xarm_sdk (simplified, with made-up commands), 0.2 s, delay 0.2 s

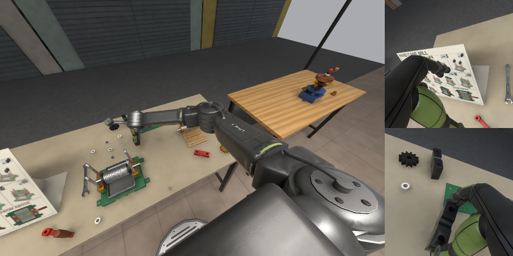R 635 24 883, 6 24 -97, 97 -23 0, 77, tips 15 2 125, 23 94 126, 6 94 125, -10 41 58, -22 40 52. L 413 337 1153, 0 0 -100, -83 -56 -1, 96, tips 15 10 123, 24 -103 125, 6 -104 125, -10 -40 66, -21 -40 59. Base. Head -28 47. Camera 95 -35 1419, 60 -32 -73, -47 -88 0
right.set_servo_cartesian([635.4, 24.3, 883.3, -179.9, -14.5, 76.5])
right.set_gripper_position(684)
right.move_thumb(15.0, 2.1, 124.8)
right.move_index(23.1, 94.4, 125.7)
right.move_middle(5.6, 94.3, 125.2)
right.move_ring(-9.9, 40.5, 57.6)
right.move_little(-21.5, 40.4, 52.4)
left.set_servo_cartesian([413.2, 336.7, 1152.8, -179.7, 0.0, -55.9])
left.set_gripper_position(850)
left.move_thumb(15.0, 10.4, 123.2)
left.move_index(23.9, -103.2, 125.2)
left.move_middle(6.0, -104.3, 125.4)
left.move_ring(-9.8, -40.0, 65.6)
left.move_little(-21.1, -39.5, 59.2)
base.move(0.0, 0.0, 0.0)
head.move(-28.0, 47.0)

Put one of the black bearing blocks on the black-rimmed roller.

right.set_servo_cartesian([634.6, 24.2, 901.0, -179.9, -14.5, 76.6])
right.set_gripper_position(554)
right.move_thumb(18.1, 52.2, 114.6)
right.move_index(22.0, 68.3, 125.6)
right.move_middle(5.4, 68.0, 121.2)
right.move_ring(-9.8, 42.1, 56.1)
right.move_little(-21.8, 42.1, 50.8)
left.set_servo_cartesian([413.2, 336.7, 1152.6, -179.7, 0.1, -55.9])
left.move_index(23.1, -104.3, 124.4)
left.move_middle(5.9, -105.1, 125.2)
left.move_ring(-9.9, -40.2, 65.4)
left.move_little(-20.8, -39.5, 59.2)
base.move(0.1, -0.1, 0.0)
